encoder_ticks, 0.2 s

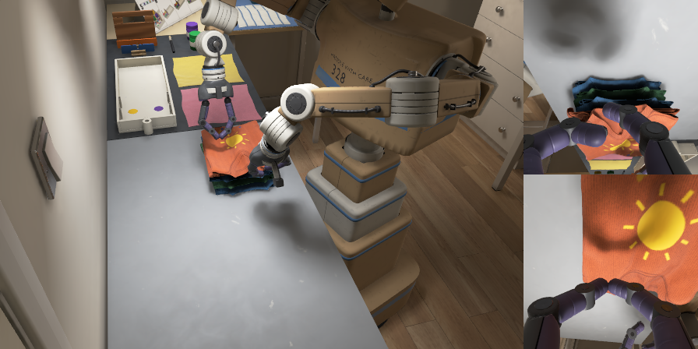R joints 125 23 -123 96 -44 25 5, 466 -119 900, 12 35 -93, -97 26 -2, 0, tips 0 -10 143, 0 5 144. L joints 112 13 -114 77 -49 39 -30, 447 48 877, -14 -45 -88, 96 -29 0, 0, tips 0 0 146, 0 -11 108. Torso joints 388. Base. Camera 946 727 1584, -45 -61 -65, -82 57 4
3469,2306,654,3135,1549,2335,2108,0,0,-10,143,0,5,144,3326,2196,748,2923,1494,2495,1707,0,0,0,146,0,-11,108,388,0,0,2048

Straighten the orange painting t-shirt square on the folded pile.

3476,2288,623,3094,1570,2369,2010,3,0,-13,144,0,7,145,3328,2194,763,2931,1490,2474,1737,0,0,0,147,0,-11,108,387,0,0,2048
